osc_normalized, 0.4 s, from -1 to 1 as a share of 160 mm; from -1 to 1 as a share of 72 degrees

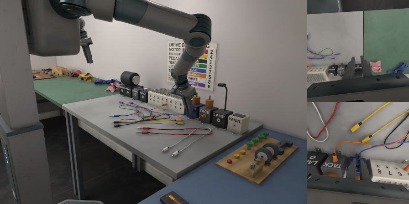R 695 -225 48, 40 0 -91, 1 100 0, 13. L 454 494 291, 23 1 -97, -8 100 -1, 22. Base. Camera -279 -995 460, 64 71 -28, 74 -67 0

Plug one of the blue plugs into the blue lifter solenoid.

[-0.029, -0.004, 0.027, 0.004, 0.000, 0.000, 0.57, -0.051, -0.382, -0.198, 0.000, 0.001, 0.291, 0.66, 0.000, 0.000, 0.000]
